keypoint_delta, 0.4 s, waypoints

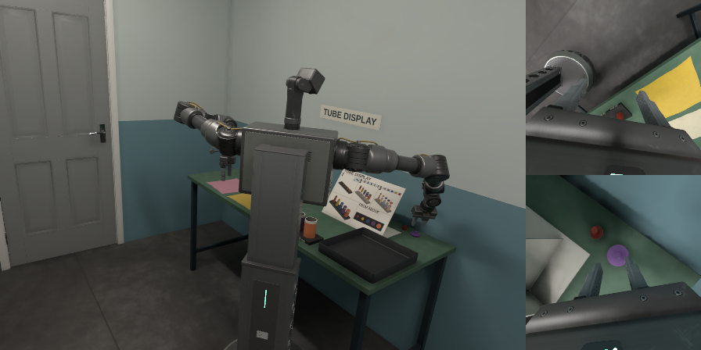R 880 754 1753, 3 89 45, 100 0 -8, 40. L -156 604 1883, 0 100 0, 25 0 97, 88. Base. Camera 1636, 2 30 95, 100 -7 0

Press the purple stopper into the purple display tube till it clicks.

R508507513501501501501500501 L500500500
